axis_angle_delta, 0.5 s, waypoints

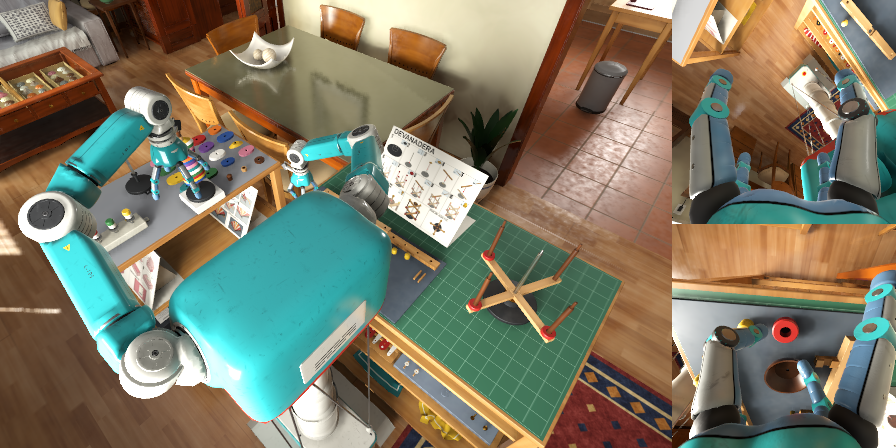R 484 -454 74, 1 0 -100, -64 -77 0, 50, tips 0 -32 123, 96 0 109, 0 32 123, -96 0 109. L 419 -14 491, 0 0 -100, -1 -100 0, 126, tips 0 73 123, 73 0 123, 0 -73 123, -73 0 123. Base. Camera -362 226 1133, 46 -47 -76, -73 -68 -2

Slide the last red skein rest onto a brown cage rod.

right position: -0.2 -0.2 -5.0; gripper: 5.0; thumb: 0.0 0.0 0.0; index: 0.0 0.0 0.0; middle: 0.0 0.0 0.0; ring: -0.1 0.0 0.0
left position: 0.0 0.0 0.0; ring: 0.0 0.0 0.0
base: 0.0 0.0 0.0
